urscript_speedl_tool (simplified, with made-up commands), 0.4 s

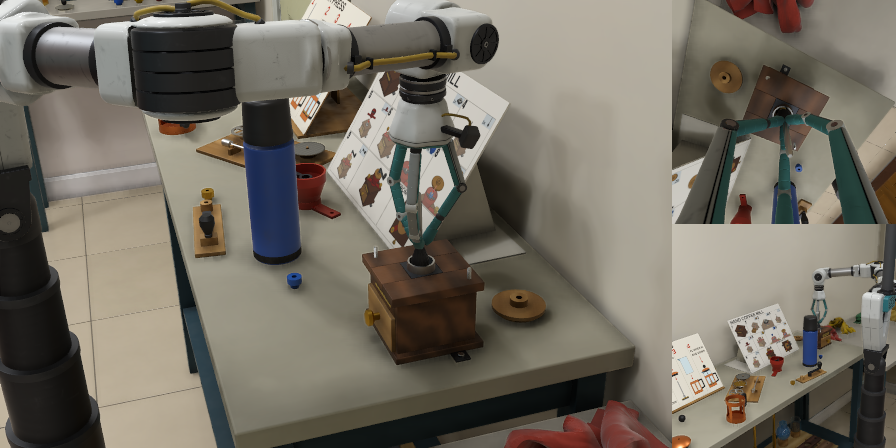R 94 577 1071, -1 100 -1, -98 -1 -19, 2, tips 0 -6 199, 7 4 200, -7 5 199. Base. Camera 733, -2 46 89, 100 4 0

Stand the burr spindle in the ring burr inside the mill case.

speedl(in_tool([-0.004, -0.003, 0.039, 0.00, 0.00, 0.00]), a=5)
rq_move(242)
set_thumb([0.000, 0.000, 0.000])
set_index([0.000, 0.000, 0.000])
set_middle([0.000, 0.000, 0.000])
set_base([0.000, 0.000, 0.000])
